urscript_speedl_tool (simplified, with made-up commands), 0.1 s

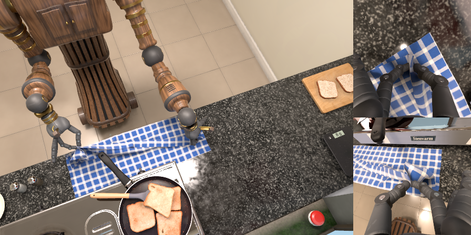R -356 1145 320, 49 70 -51, -79 12 -60, 1, tips 0 -13 145, 23 100 131, 0 5 147, -23 96 135. L 180 1232 393, 30 95 -8, -23 -1 -97, 2, tips 0 11 145, 23 -103 129, 0 -9 147, -23 -103 129. Camera 1257, 6 93 37, 100 -7 0

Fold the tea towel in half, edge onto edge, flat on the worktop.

right: speedl(in_tool([-0.006, -0.007, -0.006, 0.00, 0.00, 0.00]), a=5)
right: rq_move(255)
right: set_thumb([0.000, 0.000, 0.000])
right: set_index([0.000, 0.000, 0.000])
right: set_middle([0.000, 0.000, 0.000])
right: set_ring([0.000, 0.000, 0.000])
left: speedl(in_tool([0.006, -0.019, -0.022, -0.08, 0.04, -0.03]), a=5)
left: rq_move(254)
left: set_thumb([0.000, -0.010, 0.001])
left: set_index([0.000, 0.000, 0.000])
left: set_middle([0.000, 0.014, -0.003])
left: set_ring([0.000, 0.000, 0.000])
